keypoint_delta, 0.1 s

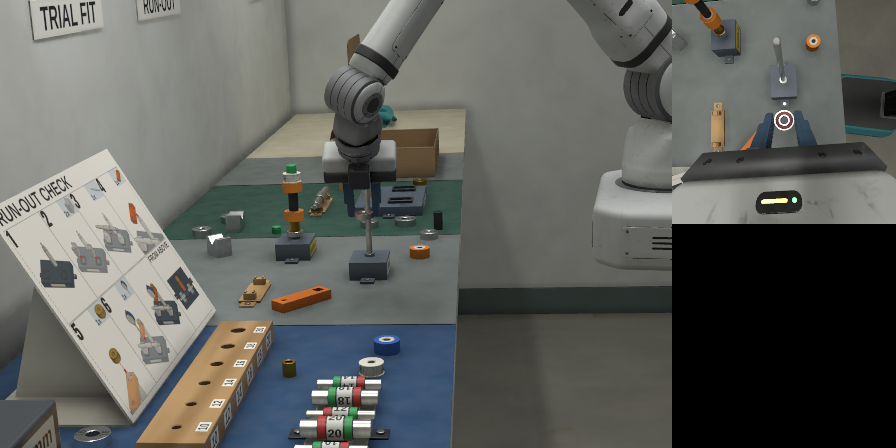R 25 375 1659, 3 87 50, 100 1 -8, 29. Camera 514, -1 23 97, 100 5 0

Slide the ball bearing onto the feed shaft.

R505464545525501497468500504
